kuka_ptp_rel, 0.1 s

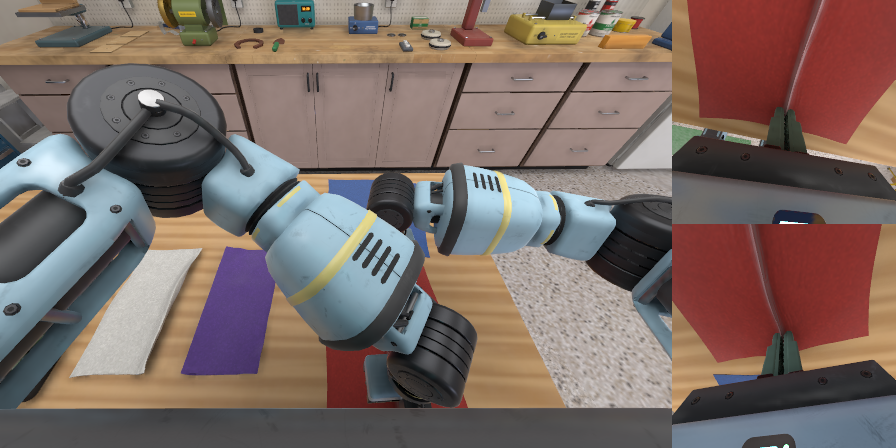R joints 99 27 -91 103 77 -87 -107, 453 -86 874, 0 -1 -100, -6 100 -1, 3. L joints 124 -14 -115 112 91 -60 126, 242 -95 873, -1 0 -100, 6 -100 0, 3. Torso joints 445. Base. Head 0 49. Camera 169 0 1356, 66 0 -75, 0 -100 0

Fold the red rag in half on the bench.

R: PTP_REL {A1 -0.10, A2 -0.01, A3 -0.03, A4 -0.03, A5 -0.11, A6 0.05, A7 0.00}
R: GRIP(5.6)
L: PTP_REL {A1 0.08, A2 -0.01, A3 0.15, A4 0.17, A5 0.03, A6 -0.09, A7 0.17}
L: GRIP(5.2)
